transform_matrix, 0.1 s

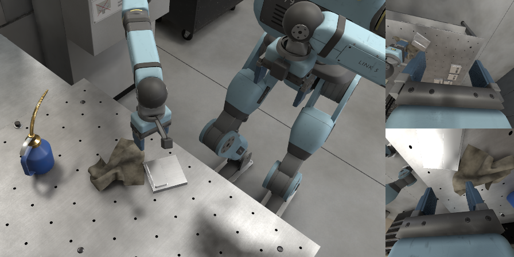R 707 -108 992, -1 0 -100, 97 -24 -1, 63. L 556 140 1249, 0 0 -100, 0 100 0, 94. Camera 1237 358 1864, -55 -35 -76, -63 77 10
right matrix: 0.243 0.970 -0.009 0.707 0.970 -0.243 -0.002 -0.108 -0.004 -0.009 -1.000 0.992; gripper: 0.063
left matrix: -1.000 -0.001 0.000 0.556 -0.001 1.000 0.001 0.140 0.000 0.001 -1.000 1.249; gripper: 0.094

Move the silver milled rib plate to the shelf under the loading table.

right matrix: 0.400 0.916 -0.001 0.723 0.916 -0.400 -0.002 -0.081 -0.002 0.000 -1.000 0.962
left matrix: -1.000 -0.002 0.000 0.556 -0.002 1.000 0.000 0.140 0.000 0.000 -1.000 1.249
